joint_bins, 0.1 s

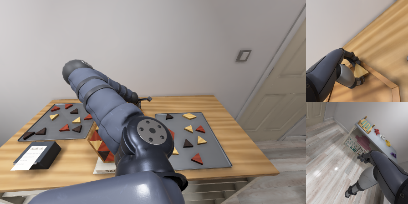R joints 97 38 -56 89 -114 103 -139, 598 -217 422, 0 0 -100, 100 0 0, 96, tips 15 -12 123, 21 106 124, 4 106 125, -13 107 122, -28 104 102. L joints 68 129 -118 99 34 -29 100, 75 753 32, 1 5 -100, -15 -99 -5, 38, tips 15 -19 125, 24 -72 126, 6 -72 125, -10 -42 57, -22 -41 52. Torso joints 719. Base. Head 80 37. Camera 66 86 604, 14 78 -61, 98 -18 0

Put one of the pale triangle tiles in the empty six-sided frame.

128 128 128 128 128 128 128 255 128 128 128 128 128 128 128 128 128 128 128 128 128 128 128 126 129 130 129 130 128 127 116 128 129 128 128 126 128 128 126 128 128 128 128 128 128 128 128 128 128 128 128 128
